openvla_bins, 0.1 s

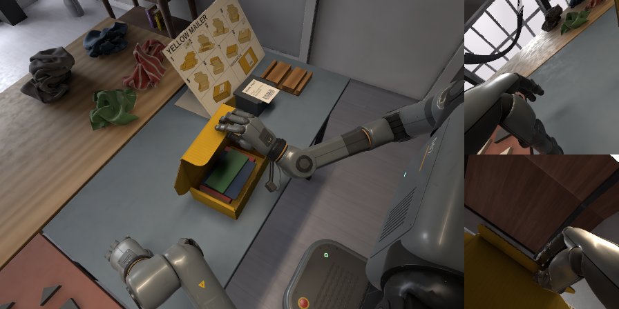R -23 -67 736, -82 -22 52, -30 -61 -73, 5, tips 17 37 123, 24 58 126, 6 58 125, -13 56 121. L -221 254 676, -3 49 87, 84 49 -25, 92, tips 17 8 123, 28 -100 125, 6 -100 125, -17 -100 121. Base. Camera 794, -10 -55 -83

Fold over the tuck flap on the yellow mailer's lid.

137 131 123 129 127 128 24 128 127 128 128 129 128 128 130 128 128 129 128 128 128 128 128 128 128 208 128 128 128 128 132 128 128 132 128 128 131 128 128 128 128
